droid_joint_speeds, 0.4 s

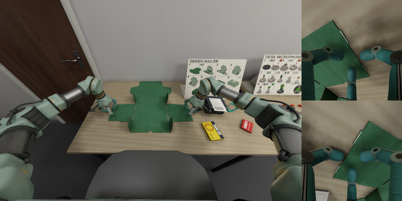R joints 71 44 -79 81 -125 96 96, 553 -268 810, -1 16 -99, -1 99 16, 33, tips 0 -25 133, 21 13 132, -21 13 132. L joints 67 45 -72 82 -130 101 93, 551 285 811, 0 -15 -99, -1 99 -15, 34, tips 0 26 133, 21 -12 133, -21 -12 132. Torso joints 339. Base. Head 1 45. Camera 108 1 1375, 70 1 -71, 1 -100 0

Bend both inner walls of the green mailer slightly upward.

[-0.03, -0.06, 0.05, 0.01, 0.04, -0.03, 0.06, 0.74, 0.000, -0.005, 0.000, 0.004, 0.002, 0.002, -0.005, 0.002, 0.002, -0.04, -0.05, 0.06, 0.01, 0.06, -0.03, 0.05, 0.75, 0.000, 0.003, 0.000, 0.004, -0.002, 0.000, -0.004, -0.002, 0.000, 0.000, 0.000, 0.000, 0.000, 0.00, 0.00]
